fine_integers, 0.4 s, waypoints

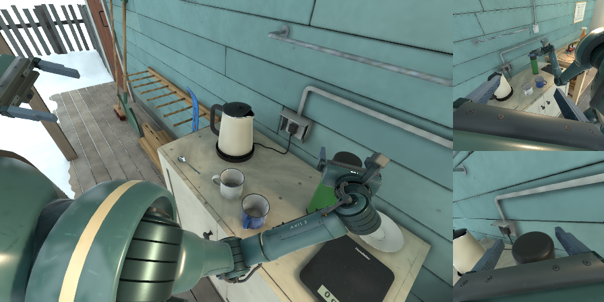R 402 -622 255, 96 -25 -14, -25 -97 1, 104. L 330 56 420, 14 -96 -24, -92 -4 -39, 110. Camera -38 -338 625, 75 7 -66, 11 -99 2
40175,-62229,25468,22365,-2780,19347,10436,32992,5633,42038,12683,-16609,14325,11000

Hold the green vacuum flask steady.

40231,-62727,23968,22380,-2772,19322,10436,32991,5625,42046,12681,-16605,14325,11000
